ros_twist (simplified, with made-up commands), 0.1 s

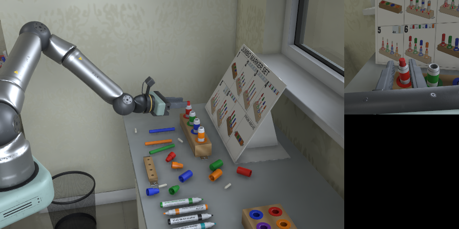R 678 -7 110, 95 -23 -19, -25 -97 -4, 25. Base. Camera -209 -1051 763, 56 69 -46, 77 -64 -2

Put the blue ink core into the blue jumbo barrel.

twist: {linear: {x: -0.055, y: 0.020, z: -0.049}, angular: {x: 0.49, y: 1.25, z: -0.08}}
gripper: {position: 0.025}
cmd_vel: {linear: {x: 0.000, y: 0.000}, angular: {z: 0.00}}
